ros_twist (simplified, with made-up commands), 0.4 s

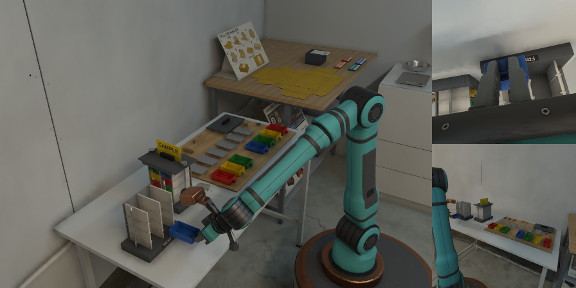R 641 341 73, 62 -25 -74, 37 93 0, 13. Base. Camera 350 1400 1045, 18 -86 -48, -98 -20 -2

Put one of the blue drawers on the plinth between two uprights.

twist: {linear: {x: 0.072, y: 0.089, z: -0.029}, angular: {x: 0.00, y: 0.00, z: 0.00}}
gripper: {position: 0.000}
cmd_vel: {linear: {x: 0.000, y: 0.000}, angular: {z: 0.000}}
